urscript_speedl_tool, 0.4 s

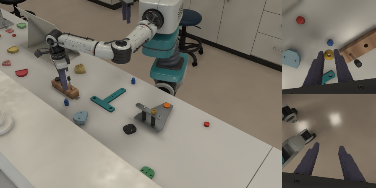R -91 798 1798, 0 100 0, -48 0 88, 49. L -370 837 1109, 0 100 1, -43 -1 90, 25. Base. Camera 966, 1 62 78, 100 -1 0

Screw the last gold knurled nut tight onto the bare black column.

speedl(in_tool([0.000, 0.000, 0.000, 0.00, 0.00, 0.00]), a=5) # right
rq_move(157) # right
speedl(in_tool([0.000, 0.000, 0.000, 0.01, 0.01, 0.00]), a=5) # left
rq_move(255) # left
set_base([-0.197, -0.023, 0.542])
